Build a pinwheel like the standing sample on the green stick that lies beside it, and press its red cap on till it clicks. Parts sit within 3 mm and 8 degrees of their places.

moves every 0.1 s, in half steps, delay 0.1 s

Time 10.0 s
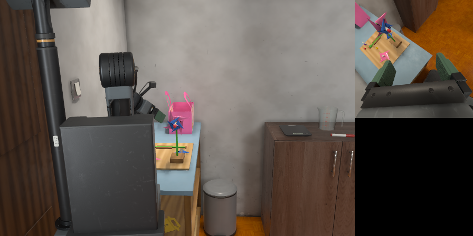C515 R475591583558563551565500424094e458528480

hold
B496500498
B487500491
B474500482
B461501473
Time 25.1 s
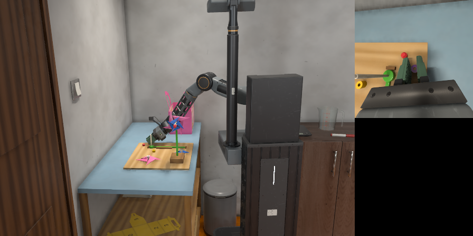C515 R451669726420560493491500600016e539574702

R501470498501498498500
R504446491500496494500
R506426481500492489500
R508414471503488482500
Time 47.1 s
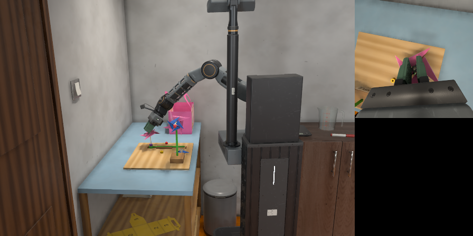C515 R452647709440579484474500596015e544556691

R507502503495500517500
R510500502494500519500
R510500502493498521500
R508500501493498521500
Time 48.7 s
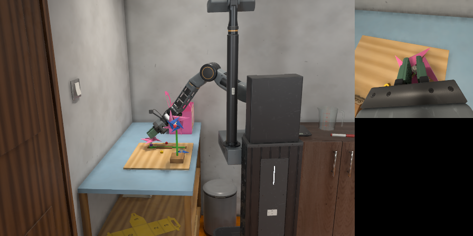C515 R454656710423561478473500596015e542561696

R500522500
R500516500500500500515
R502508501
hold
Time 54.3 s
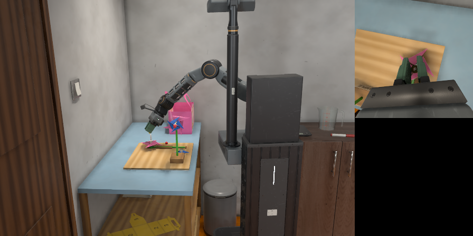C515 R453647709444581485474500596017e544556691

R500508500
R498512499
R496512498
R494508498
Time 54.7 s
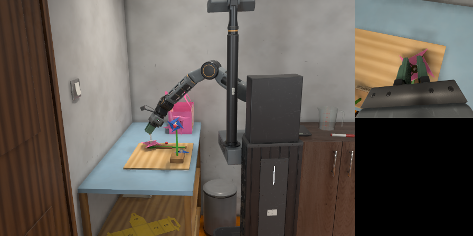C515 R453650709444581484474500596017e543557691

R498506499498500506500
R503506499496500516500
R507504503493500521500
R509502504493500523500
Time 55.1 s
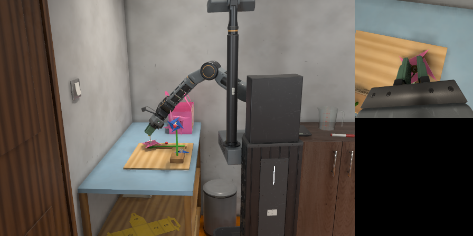C515 R453651709436575482474500596017e543557692

R508500501494500524500
R506502502495500522500
R504506502496500514500
R503510503498500506500
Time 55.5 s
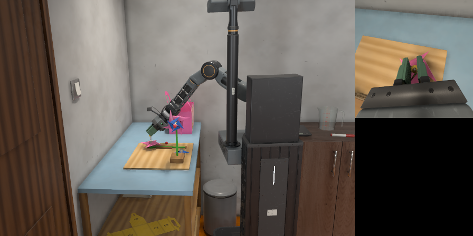C515 R454651709426564480474500597016e544558694

R502510501499500502500
R500510500
R500512500
R500512500
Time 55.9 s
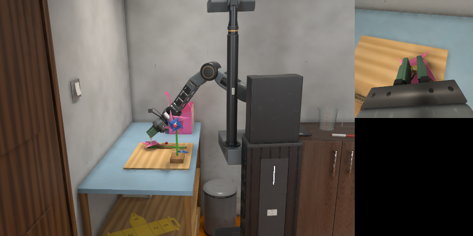C515 R454654710425563480474500597016e543559695

R500512500
R501510498
R501510498
R500512500
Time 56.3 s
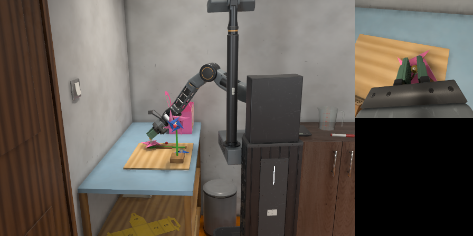C515 R454656709425563480474500597016e542561695

R500510500500500500515
hold
R502500501
hold
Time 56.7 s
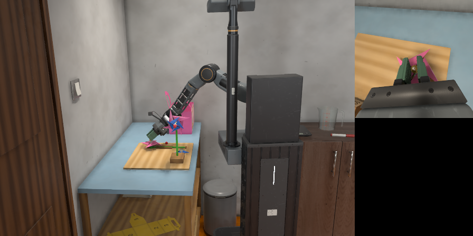C515 R454657709425563480474500597016e542562695

hold
R500500500
hold
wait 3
R510490502
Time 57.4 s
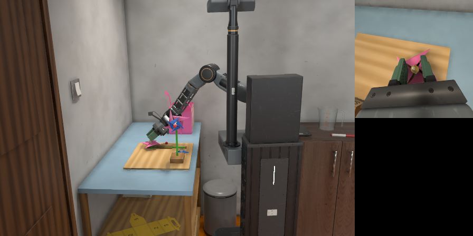C515 R454658710425563480474500597031e542562695

R524480504500498500500
R547466502500494500500
R567458496500488500500
R579460481500478500500
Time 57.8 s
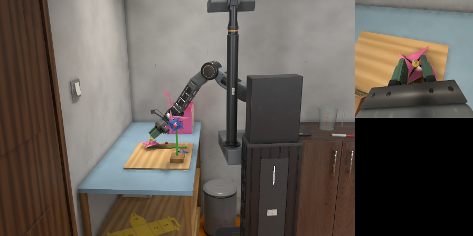C515 R461652710426563477471500596031e548553696

R585468469501472498503
R581482458501468498500
R574492453501464498504
R567504450501462498500
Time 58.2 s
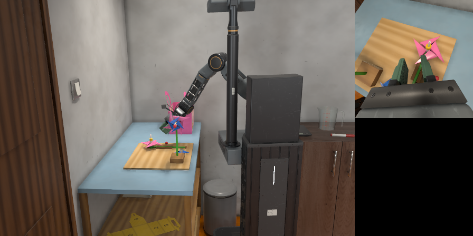C515 R479646702432563463452500588031e556545695

R561510448501464498504
R557520446501464498500
R553528446501464498500
R548540449502464496500
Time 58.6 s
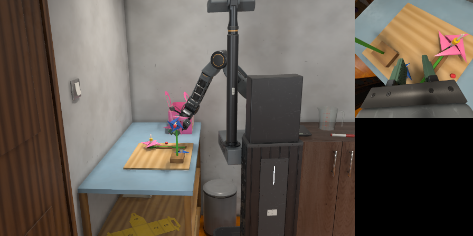C515 R492649691444564447431499572037e557544695

R539546454501468498500
R527544468501480498500
R513534486500490500500
R504518495
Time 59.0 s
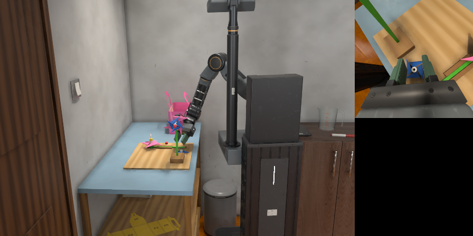C515 R499658683456565438418500558037e552549696

hold
hold
R503508499501500498490
R503518499
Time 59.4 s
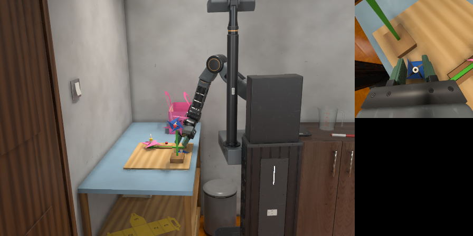C515 R499660683457565438418500557037e552550696

R502524501
R502528501
R500524500
R500518500
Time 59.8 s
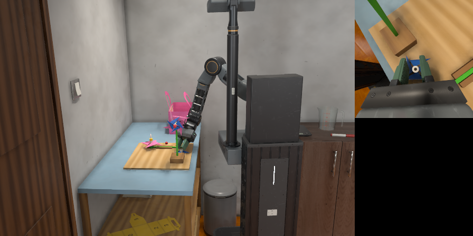C515 R500665683457565438418500557027e549554697

R500510500
hold
hold
R500500500500500500473
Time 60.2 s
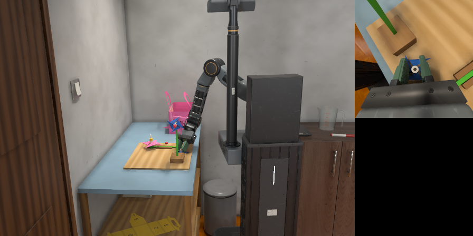C515 R500666683457565438418500557027e548555698

hold
hold
hold
hold
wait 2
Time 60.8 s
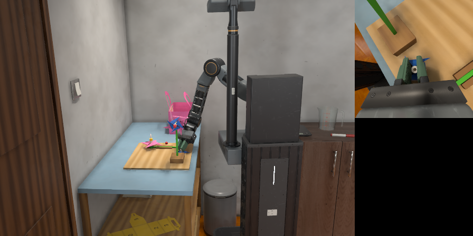C515 R500666683457565438418500557014e548554698

hold
hold
hold
R504492506500502500500
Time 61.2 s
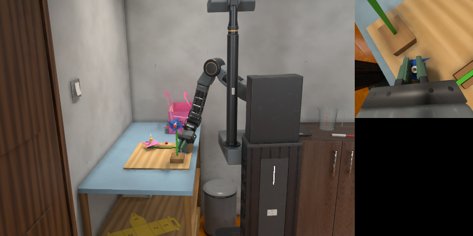C515 R500666683457565438418500557014e548554698

R505478515501504498500
R490454528503512497500
R470436540506520496500
R449432544507526494500
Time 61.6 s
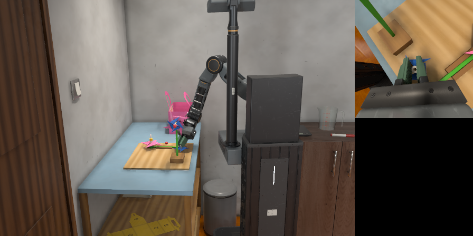C515 R497657688453568443423500564014e554548696

R433438541508530492500
R423444539508530492500
R419448538508532492500
R415454538508534492500
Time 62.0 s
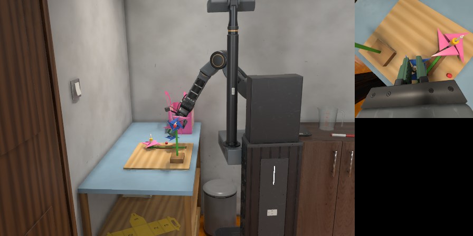C515 R481645697447574458439501579014e557543692

R413462537508534492500
R414470535506532492500
R414478533506532492500
R418498530504532491500
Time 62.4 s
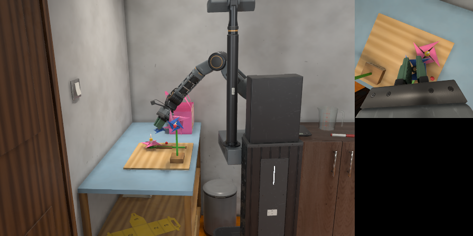C515 R463639705445580476460500592014e552547690

R426516525504528491500
R454528517502518494500
R482530506501508498500
R497520501
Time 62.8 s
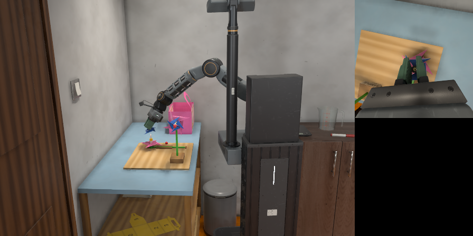C515 R452643709446583485473500596014e545555690

hold
hold
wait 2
R500502500
R500506500
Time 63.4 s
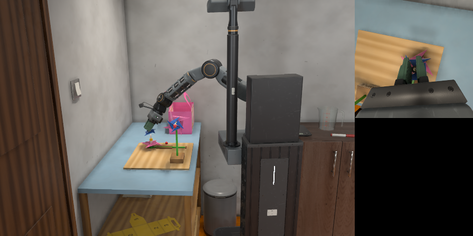C515 R452645709446583485473500596014e544555690

R500510500500502500500
R498512499
R498512499
R498510499499500502500
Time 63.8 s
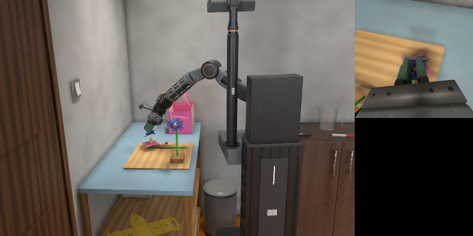C515 R452647709446583486474500597014e543556690

R500508500497498507500
R500500500501500498500
hold
hold
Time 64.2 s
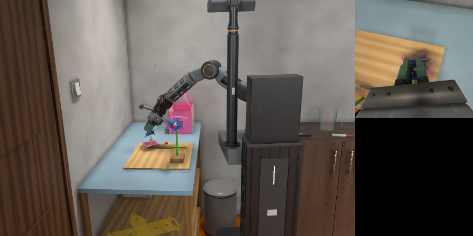C515 R451647709446583486474500597014e543556690

hold
hold
hold
R502496501
R504494502
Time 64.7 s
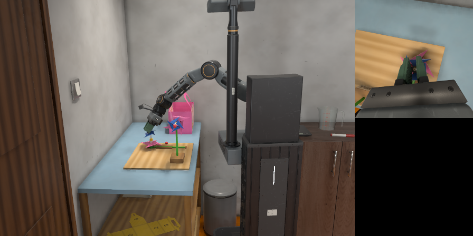C515 R452647709446583486474500597014e543556690

hold
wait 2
R498502499
R496504498
R496506498498498504500
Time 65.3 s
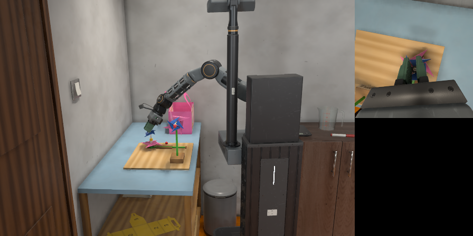C515 R452646709446583486474500597014e543556690

R500506500497498512500
R506506502496500516500
R500500500502500496500
R496502498
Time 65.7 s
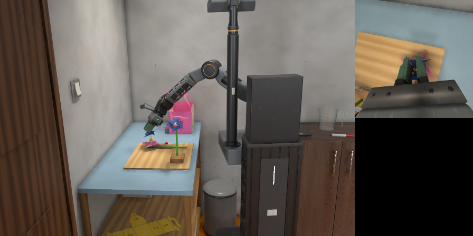C515 R452646709440578484474500597014e544556691

hold
hold
hold
hold
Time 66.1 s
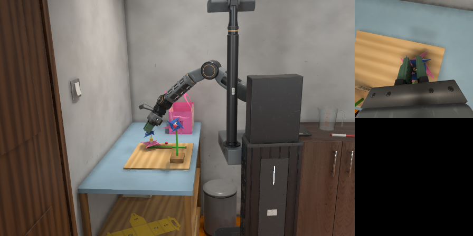C515 R451647709444582485474500596014e543557690

R504496502499500497500
R506494502500502496500
R504494502
R501498498501500498500
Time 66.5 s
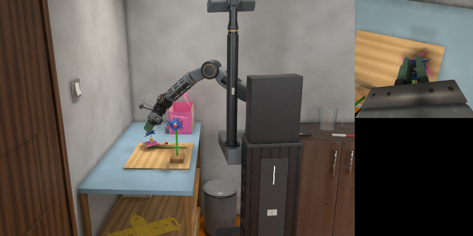C515 R452646709446583485474500597014e544556690

R500500500
hold
hold
R498504499
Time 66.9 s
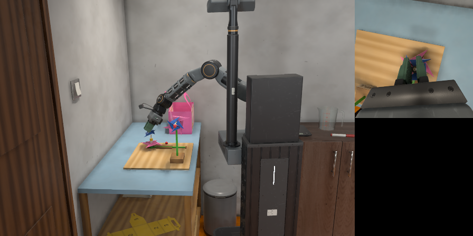C515 R452646709446583485474500597014e544556690

R494508498499500502500
R498508499499500508500
R504504502496500514500
R500502500500500496500
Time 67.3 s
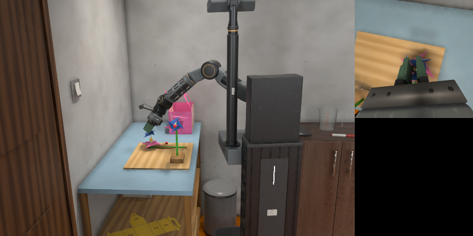C515 R452647709442580484474500597014e544556691

hold
hold
hold
hold
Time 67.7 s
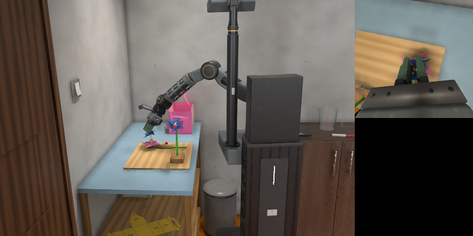C515 R451647709446583485474501597014e543557690

R500500500
R502498501502500501500
R504496502502498501500
R504494502
hold
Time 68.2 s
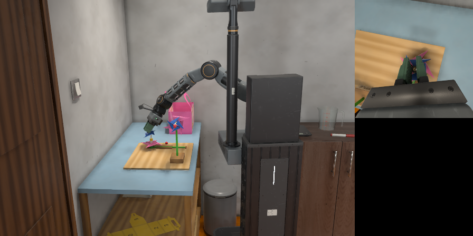C515 R452647709446583485473500596014e544556690

hold
hold
R500502500
R496504498
R497506497499500502500
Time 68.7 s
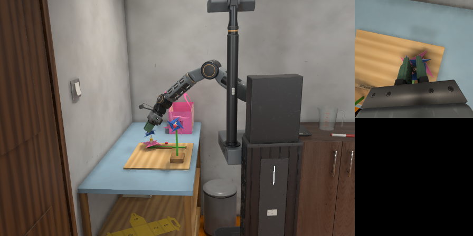C515 R451647709446583485473500596014e543557690

R503506499498500510500
R500500500500500500500
hold
hold
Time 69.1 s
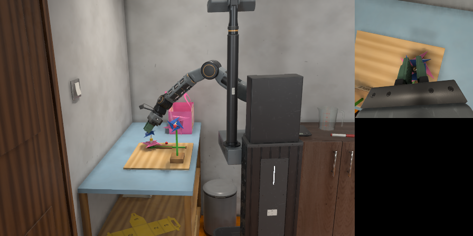C515 R451647709445582485473500596014e543557690

hold
hold
hold
R504496502
R506494502501502498500
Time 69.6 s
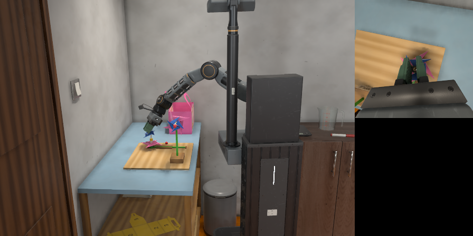C515 R451647709445582485473500596014e543556690

R503494503
R502498501
hold
hold
hold
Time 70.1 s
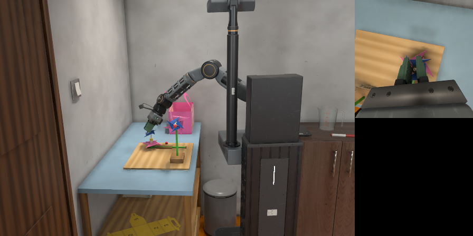C515 R452646709446583486474500597014e544556690

R502504501
R503510499
R501512498
R500500500
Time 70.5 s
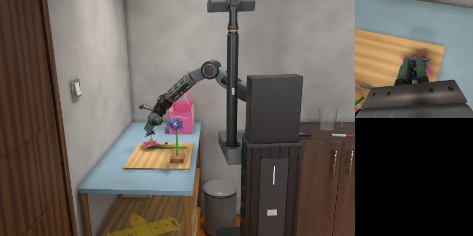C515 R452647709446583486474499597014e544556690

R502500501
hold
hold
hold
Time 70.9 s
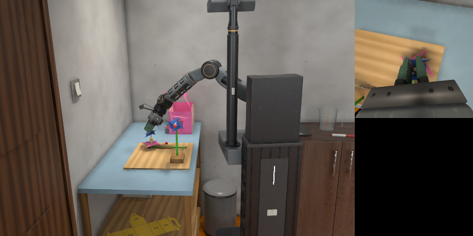C515 R452647709446583486474500597014e544556690

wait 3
R503502499
R503504499498498499500
R498504499
R494506500
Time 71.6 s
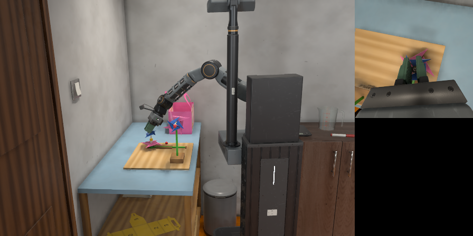C515 R453647709446583485473500596014e543557691

R497506497498500504500
R501506498498500510500
R506504502496500516500
R507502503494500519500
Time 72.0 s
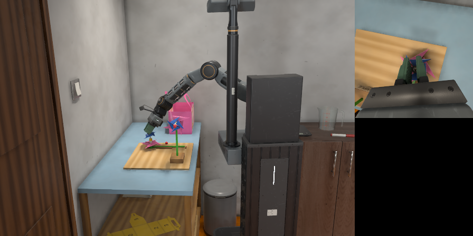C515 R452649709442580483473501596014e543557691

R509500504493500521500
R510500502494500519500
R508502501494500519500
R506506502496500516500
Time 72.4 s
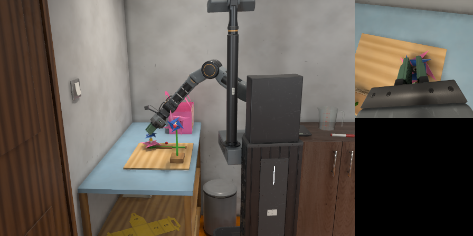C515 R454649709431569480473501596014e545556693

R503510503499500508500
R502510501
R501510498
R500512500
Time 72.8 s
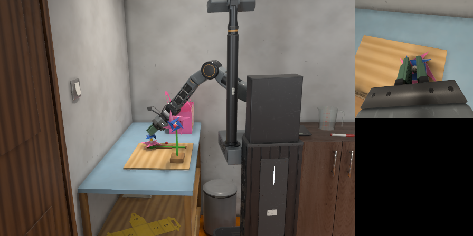C515 R454651709427565479473501596014e544557694

R500512500500500500516
hold
hold
hold
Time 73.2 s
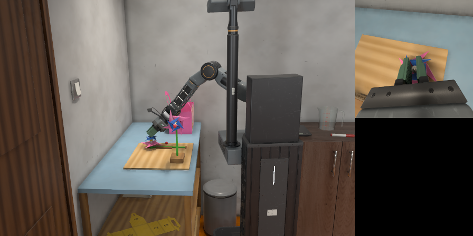C515 R454652709427565479473501596019e544558694

hold
hold
hold
hold
R502492501
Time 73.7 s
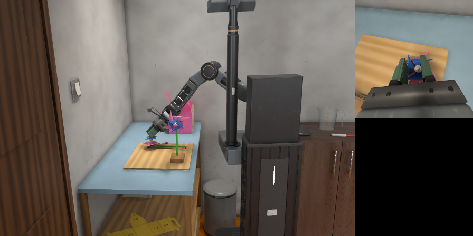C515 R454652709427565479473501596030e544558694

R502486501
R502480501
R502482501
R502488501
